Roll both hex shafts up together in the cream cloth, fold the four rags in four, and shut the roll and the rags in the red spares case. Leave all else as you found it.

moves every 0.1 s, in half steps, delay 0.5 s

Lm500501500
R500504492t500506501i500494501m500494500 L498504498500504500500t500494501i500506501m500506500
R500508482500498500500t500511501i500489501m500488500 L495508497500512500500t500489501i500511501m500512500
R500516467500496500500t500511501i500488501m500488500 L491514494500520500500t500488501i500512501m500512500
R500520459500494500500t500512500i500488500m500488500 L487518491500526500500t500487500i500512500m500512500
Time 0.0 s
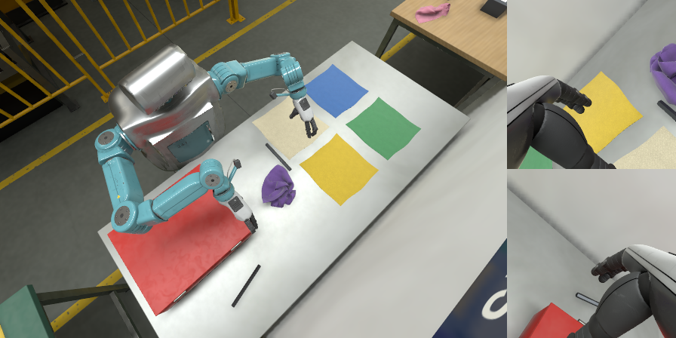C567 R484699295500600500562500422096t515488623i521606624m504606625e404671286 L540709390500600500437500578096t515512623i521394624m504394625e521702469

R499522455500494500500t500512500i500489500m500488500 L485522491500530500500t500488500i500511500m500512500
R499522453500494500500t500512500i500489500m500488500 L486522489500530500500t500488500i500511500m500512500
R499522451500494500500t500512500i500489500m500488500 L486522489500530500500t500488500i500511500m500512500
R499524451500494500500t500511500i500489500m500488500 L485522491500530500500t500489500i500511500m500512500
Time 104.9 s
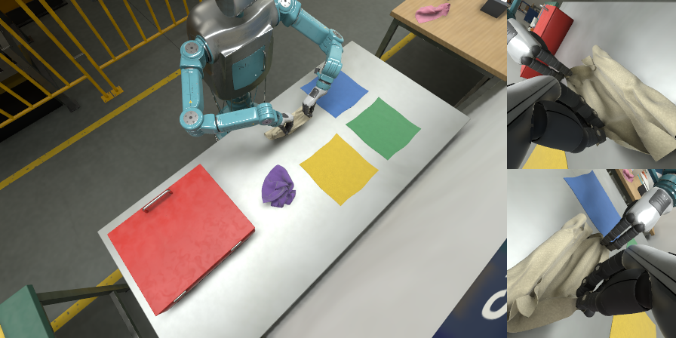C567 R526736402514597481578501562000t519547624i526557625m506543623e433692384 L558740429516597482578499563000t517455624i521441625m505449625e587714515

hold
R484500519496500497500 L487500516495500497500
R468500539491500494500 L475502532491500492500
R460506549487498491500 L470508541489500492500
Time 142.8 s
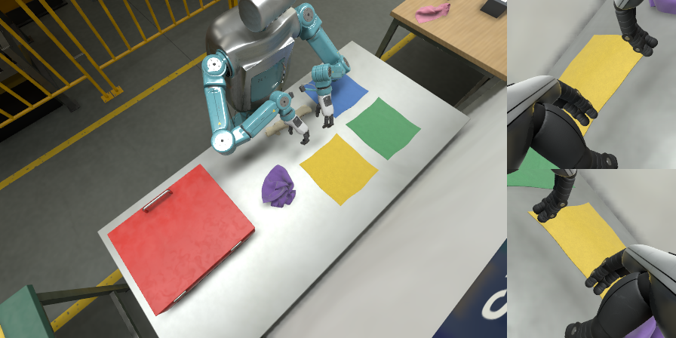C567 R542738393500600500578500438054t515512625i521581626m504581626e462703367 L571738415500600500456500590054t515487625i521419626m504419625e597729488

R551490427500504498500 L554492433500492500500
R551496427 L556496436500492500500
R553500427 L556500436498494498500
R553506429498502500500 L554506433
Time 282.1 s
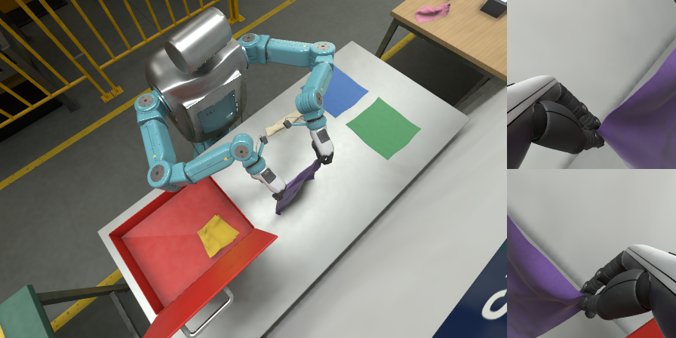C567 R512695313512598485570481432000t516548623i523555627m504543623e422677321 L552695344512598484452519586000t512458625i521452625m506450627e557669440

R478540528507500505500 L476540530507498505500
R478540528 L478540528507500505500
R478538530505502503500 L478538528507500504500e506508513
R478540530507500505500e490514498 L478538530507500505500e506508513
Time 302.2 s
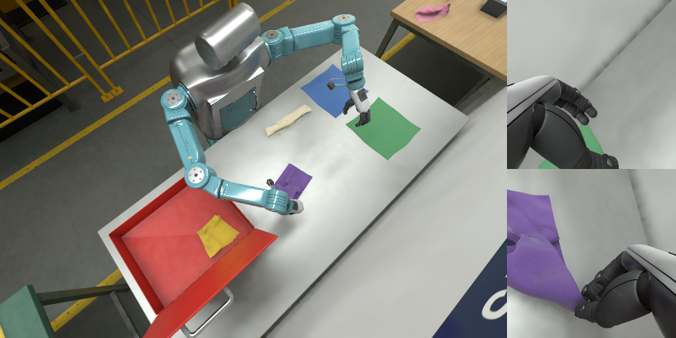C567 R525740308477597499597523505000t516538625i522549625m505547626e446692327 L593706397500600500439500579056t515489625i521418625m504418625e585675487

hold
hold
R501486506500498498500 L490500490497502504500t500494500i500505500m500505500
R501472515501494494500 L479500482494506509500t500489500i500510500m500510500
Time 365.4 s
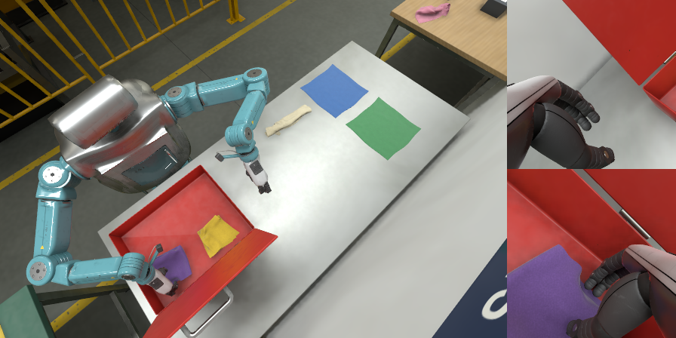C567 R408750243487598517559521422046t515516625i521577625m504577625e326701251 L496703323499600500439500579037t515479625i521428625m504428625e495672413

R504466499i500512499m500509500
R507462507498500500500i500501500m500503500
R512470521495498497500i500496500m500499500
R518480532489498492500i500495500m500498500
R521490539488498489500e508500500
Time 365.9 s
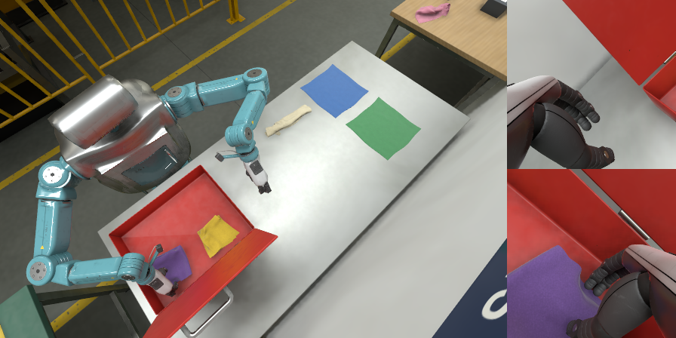C567 R408749242487598517559521422050t515516625i521580626m504580626e326701251 L496703323499600500439500579037t515479625i521428625m504428625e495672413

R522494543486498489500e512502500
R524496545486496489500e518506502
R522498545488496489500
R517500536491498492500
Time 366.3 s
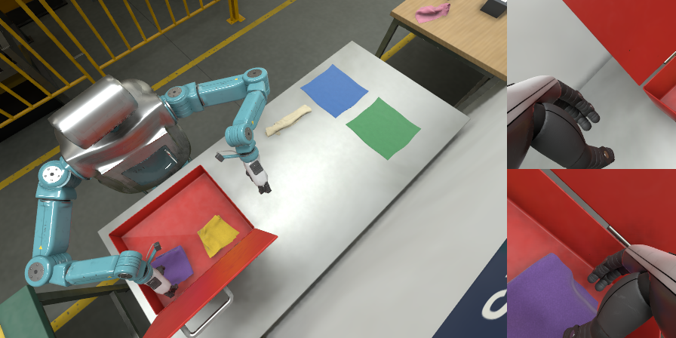C567 R410743244488598515560519422066t515508625i521589625m504588626e328699250 L496703323499600500439500579037t515479625i521428625m504428625e495672413

R513500525495500495500
R513514517
R512530511
R509536506
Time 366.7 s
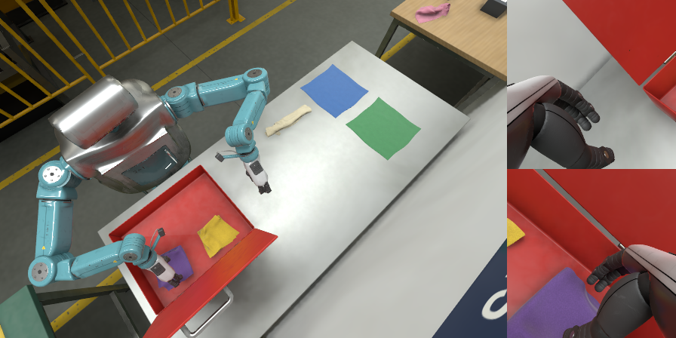C567 R415741252496600505562506422064t515507625i521586625m504586626e330699251 L496703323499600500439500579037t515479625i521428625m504428625e495672413

R504534503
R500530500
R498526500
R498520500
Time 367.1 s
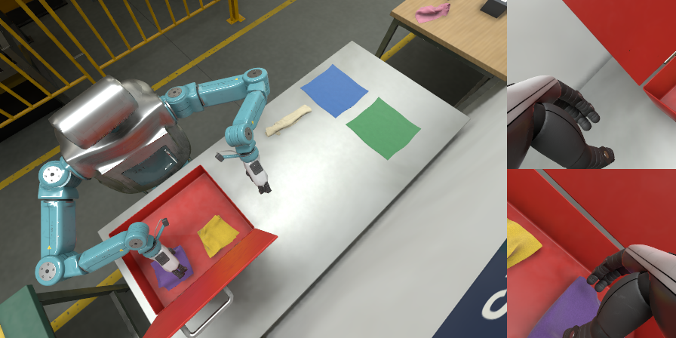C567 R418742258500600500563500422064t515507625i521586625m504586626e334701251 L496703323500600500439500579037t515479625i521428625m504428625e495672413

R500516500
R500512500
R500512500500500502500
hold
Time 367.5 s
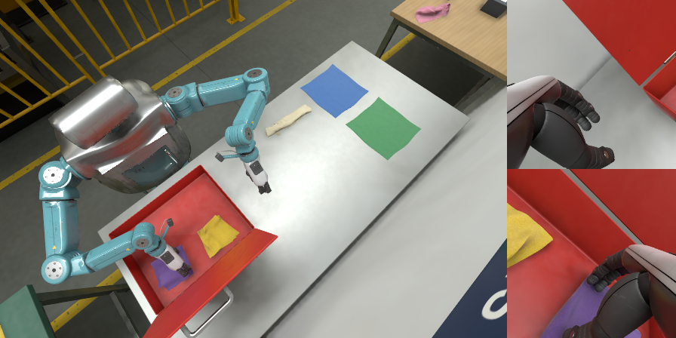C567 R419749259500600501563500422064t515507625i521586625m504586626e334705253 L496703323499600500439500579037t515479625i521428625m504428625e495672413

hold
Rm500502500
hold
Rt500502500m500502501
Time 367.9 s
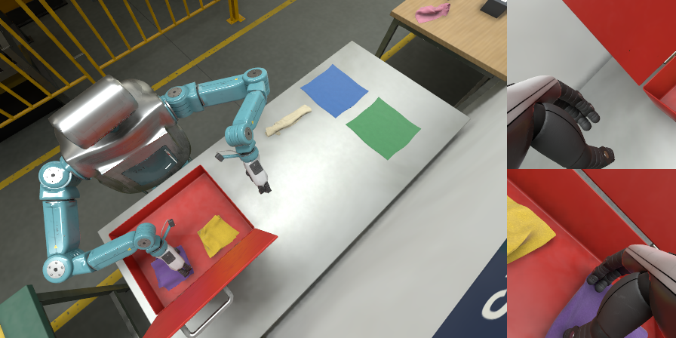C567 R419751259501600500563499422064t515507625i521586625m504586625e334707253 L496703323500600500439500579037t515479625i521428625m504428625e495672413

R498510502
Rt500502499
R498502502t500505500i500496501m500497501 L493502496502500500500t500504500i500496500m500495500
R498486500i500496500m500498500 L478502496504502503500t500510500i500490500m500490500
R498464500t501516499i500488499m500493499e502476492 L461504492505504505500
R500442500t502524497i500483498m500491499 L447506492509504508500
R497434505t500498500i500502500m500500501 L441508490511504508500
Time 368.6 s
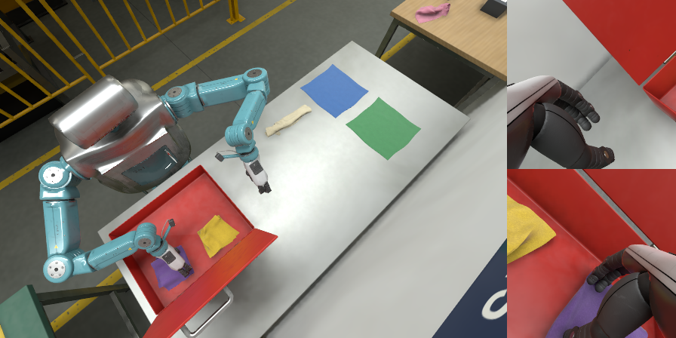C567 R419751259500600499563499422064t515507624i521586625m504586625e334707253 L496703323499600500439500579037t515479625i521428625m504428625e495672413

R494436509m500503501 L439508490511506508500
R489444514504498503500 L441506490509504508500
R492466511 L463504493505502507500
hold
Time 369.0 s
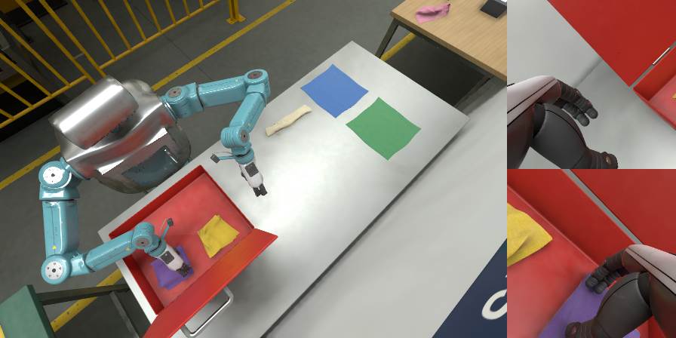C567 R419746259500600500563500422047t516518624i521578625m504581625e335705252 L490704322497600503440496580054t515488625i521419625m504419625e495672411

L500502500
hold
R500500500 L498500500
R494490509504498503500 L488502498502500502500
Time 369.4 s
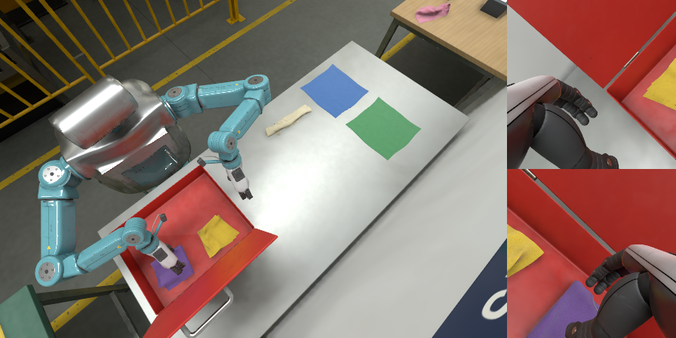C567 R417734261499600501564501423054t515513624i521582625m504582625e336699251 L477705321492599510443487581056t515489625i521418625m504418625e496670403

R486480518507498505500 L473504495505502503500
R478468528511496508500 L454506493507504505500
R473460535515496509500 L441506490509506508500
R470456539516494511500 L437508490511506508500
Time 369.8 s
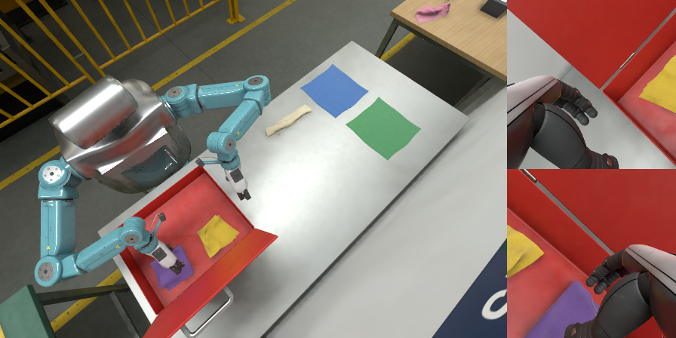C567 R417733261499600501564502423055t515512624i521582625m504582625e336698251 L477705321491599510443486581056t515489625i521418625m504418625e496670402

R470456539518494512500e503466495 L437508488511504508500
R471456541518494512500e499448494 L437508488511504508500
R470456541518496512500e493436493 L437508490510506510500
R470454541518496512500e493432496 L435508489510506510500
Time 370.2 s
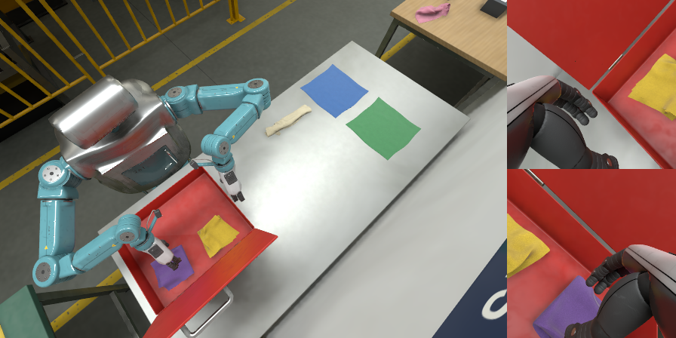C567 R414728266495600507565509425056t515512624i521582625m504582625e336696250 L470706320488598514446482582056t515489625i521418625m504418625e496670398

R472456539518494512500e494442499 L437510490510506510500
R477464532515496509500 L449506492509504508500
R484476521509498506500 L464506495505502505500
R491486513505498505500 L482502497
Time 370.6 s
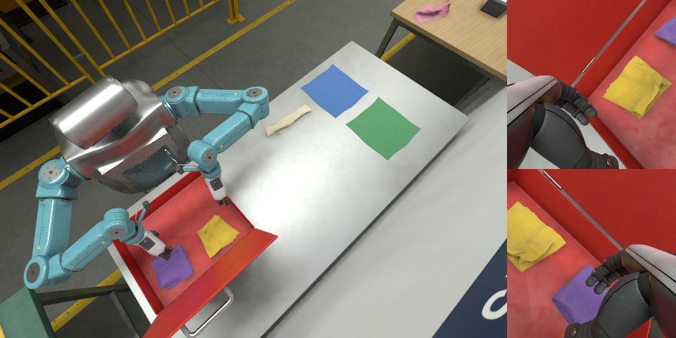C567 R407719275486597519567523429056t515512624i521582625m504582625e336689249 L456708317483596522450472582056t515489625i521418625m504418625e495668387

L494500499
L500500500500500500500
L500500500
hold
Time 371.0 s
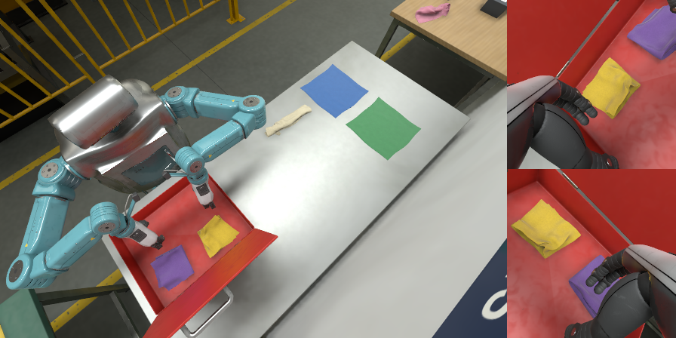C567 R401711283479593529567535434056t515512624i521582625m504582625e335678249 L444709316478593529455464581056t515489625i521418625m504418625e492668377

hold
B500504500
B499508500
B499513500
B498518500
B498524500
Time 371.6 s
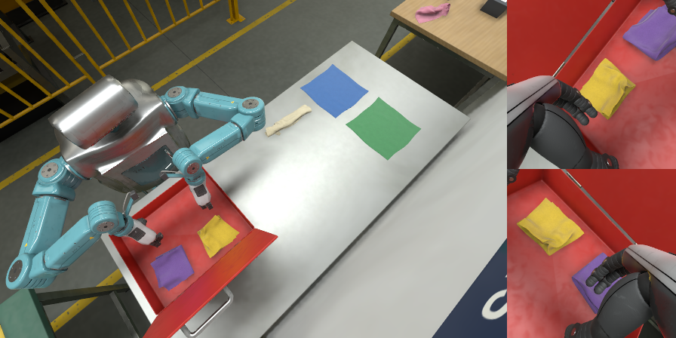C567 R401709284477593530567537435056t515512624i521582625m504582625e335677249 L442710316477593530455463581056t515489625i521418625m504418625e491667375

B498528500
B497532500
B497536500
B497540500
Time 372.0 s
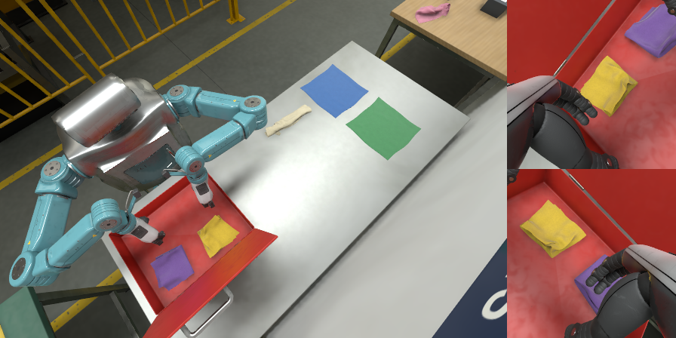C567 R403709286477593530567537436056t515512624i521582625m504582625e337677251 L445710318477593530455463581056t515489625i521418625m504418625e494667377

B496545501
B495549501
B495552500
B496555500
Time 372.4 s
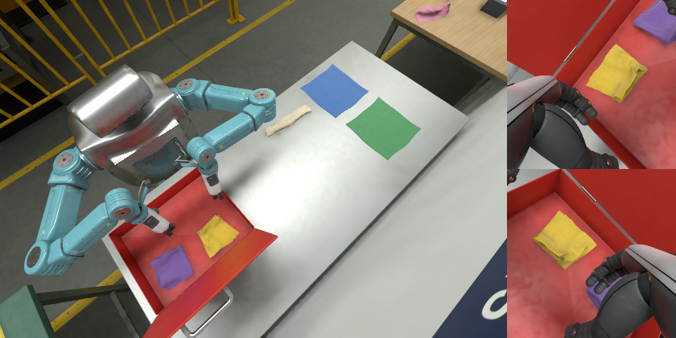C567 R411709294477593530567537436056t515512624i521582625m504582625e346677259 L453710326477593530455463581056t515489625i521418625m504418625e502667386

B495558500
B495561500
B494564500
R500500500 B494567501
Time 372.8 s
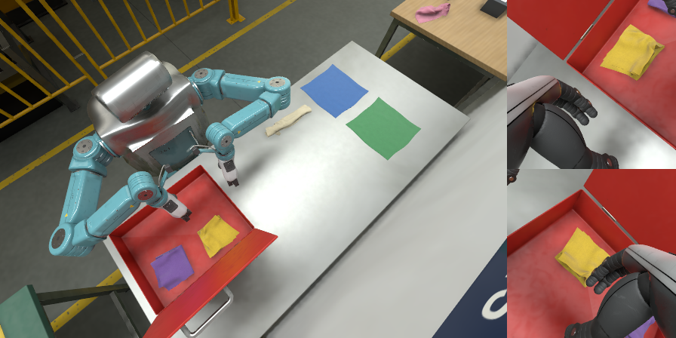C567 R426709308477593530567537436056t515512624i521582625m504582625e360677273 L467710340477593530455463581056t515489625i521418625m504418625e516667399

B494569501
B494570500
B494571500
B494572500
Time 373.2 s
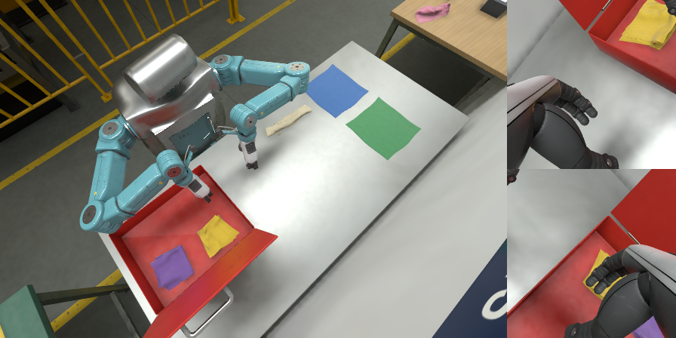C567 R444709325477593530567537436056t515512624i521582625m504582625e378677290 L486710357477593530455463581056t515489625i521418625m504418625e535667417

B494573500
B494574500
B494575501
B493574501
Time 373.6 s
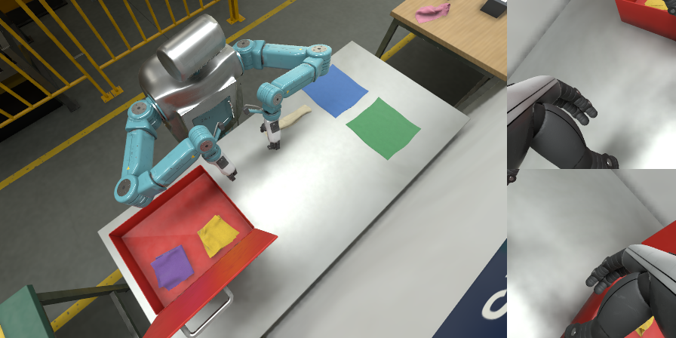C567 R466709346477593530567537436056t515512624i521582625m504582625e400677311 L507710378477593529455463581056t515489625i521418625m504418625e556667438

B493573500
B494573500
B494572500
B494570501
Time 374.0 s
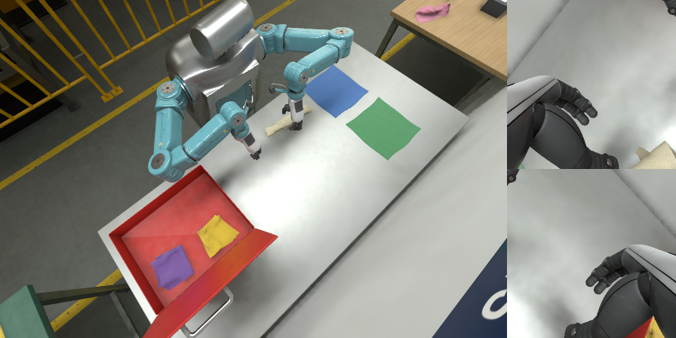C567 R489709369477593530567537436056t515512624i521582625m504582625e423677334 L530710401477593530455463581056t515489625i521418625m504418625e579667461

B494568501
B494566500
B495564500
B495561500
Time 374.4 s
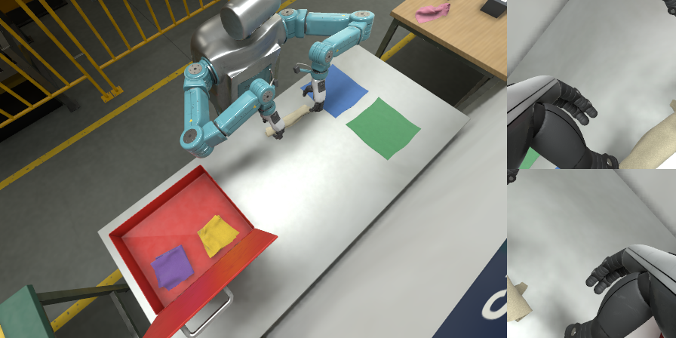C567 R512709392477593530567537436056t515512624i521582625m504582625e447677356 L554709424477593529455463581056t515489625i521418625m504418625e603667483

B495558500
B495555500
B495552500
B496549500
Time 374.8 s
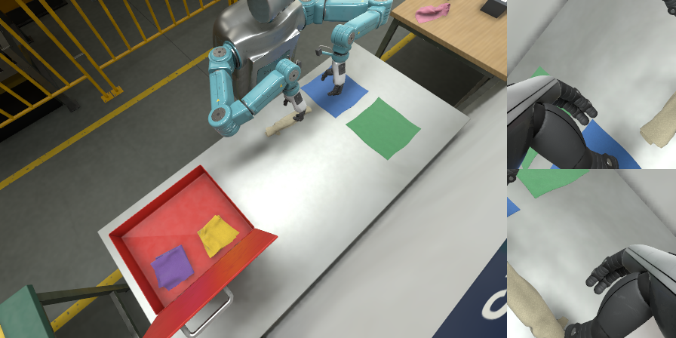C567 R534709413477593530567537436056t515512624i521582625m504582625e469677377 L576710445477593529455463581056t515489625i521418625m504418625e624667505

B496545501
B497540501
B497536500
B497532500
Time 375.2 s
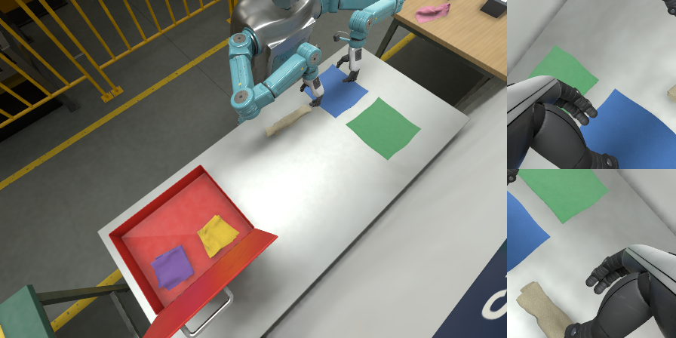C567 R553709431477593530567537436056t515512624i521582625m504582625e487677395 L594710463477593529455463581056t515489625i521418625m504418625e643667523

B498527500
B498523500
B498518500
B499513500
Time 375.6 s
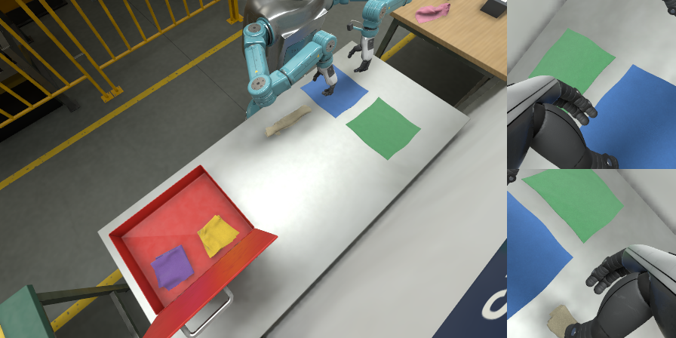C567 R567709445477593529567537436056t515512624i521582625m504582625e502677409 L609710477477593529454463581056t515489625i521418625m504418625e657667537

B500508500
hold
hold
hold
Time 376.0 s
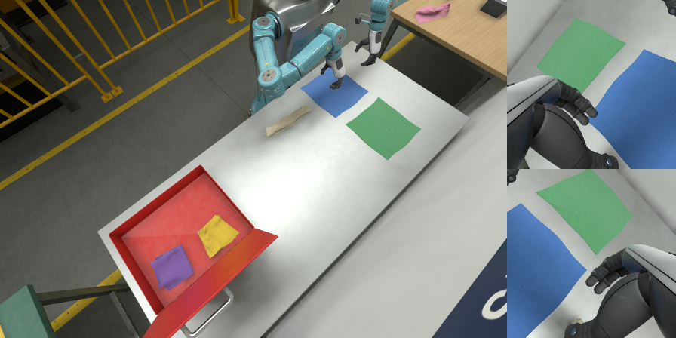C567 R576709454477593529567537436056t515512624i521582625m504582625e511677418 L618710486477593529454463581056t515489625i521418625m504418625e666667546

hold
hold
R500516502498500500500 L498516502498498498500
R499532504495502497500 L495532505497494495500
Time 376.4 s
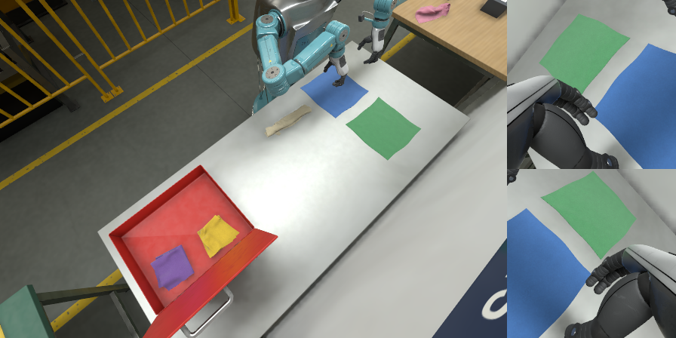C567 R579709456477593530567537436056t515512624i521582625m504582625e514677421 L621710489477593529454463581056t515489625i521418625m504418625e669667549

R501548506493502496500 L492548509495492495500
R502556509491502494500 L492556509493490493500
R502562509491502494500 L492560509493488493500
R500562508491504494500 L490562510493488493500
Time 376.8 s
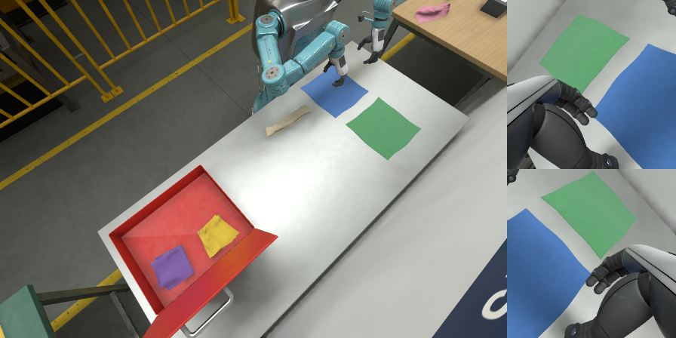C567 R579709456477593530567537436056t515512624i521582625m504582625e514677421 L620710488477593529454463581056t515489625i521418625m504418625e669667548

R500562508489504494500 L490562510493490493500
R498562508487504493500 L492562509492492490500
R496562507487506491500 L493562507488492487500e495528485
R495562507486508489500 L493562507486492487500
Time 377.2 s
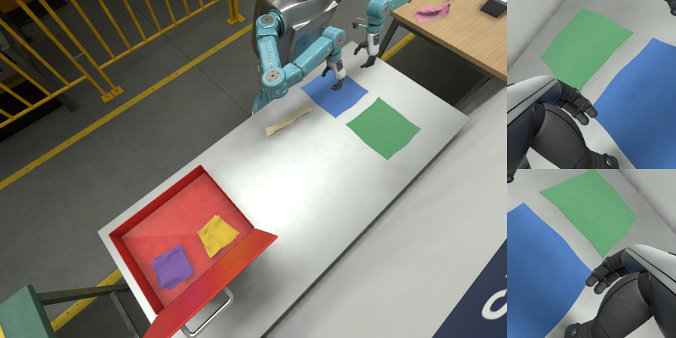C567 R579719457479595525567532434056t515512624i521582625m504582625e514681421 L619719490480595525449468580056t515489625i521418625m504418625e670671548

R495562505482506486500 L495562507485494485500
R495560505482504486500 L495560507483496484500
R495548505486502487500e499528506 L495548505486498487500
R497534505490500490500 L497534504489498492500
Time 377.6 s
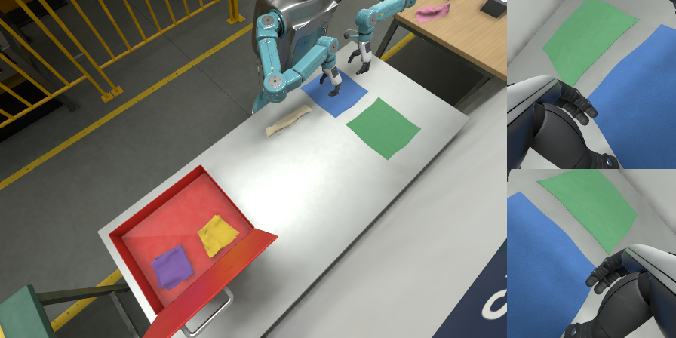C567 R579732459484597518567524429056t515512624i521582625m504582625e514688421 L618732491484597519441475577056t515489625i521418625m504418625e669678546

R500524502493500495500 L498524502493500495500
R500520502496500497500 L500520502495500497500
R498516500496500497500 L500518502
R498514500 L500514500498500498500
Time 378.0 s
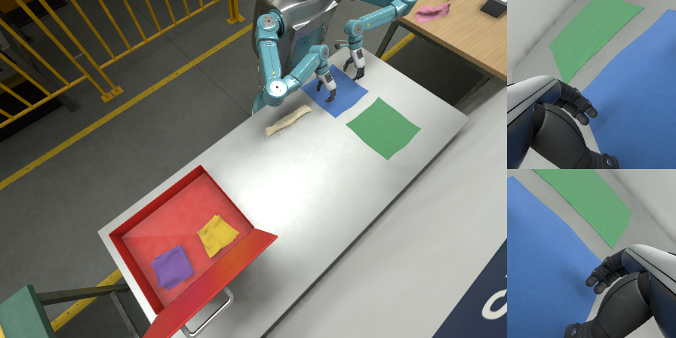C567 R579745459493600507565510425056t515512624i521582625m504582625e514697423 L617745492494600507436491576056t515489625i521418625m504418625e668686543

R500510500 L500510498e499500496
R500506500 L500506500
R500506500
hold
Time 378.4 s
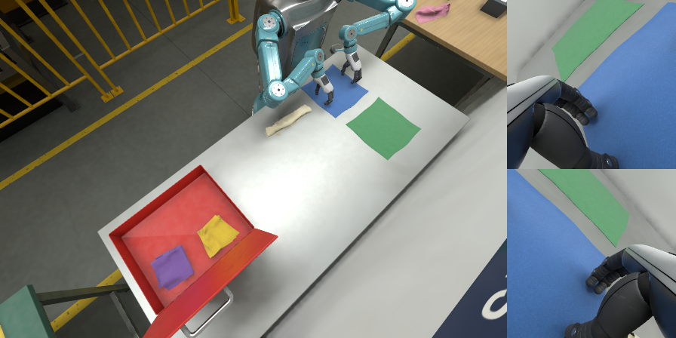C567 R579751460498600502565502424056t515512624i521582625m504582625e514701423 L616751493498600501435498576056t515489625i521418625m504418625e667691541

hold
R500506500500500500500t500504500i500497500m500498500 L500504500t500496500i500503500m500502501
Rt500506500i500495500m500495500 Lt500494499i500505500m500505500
Ri500495500 Li500505500
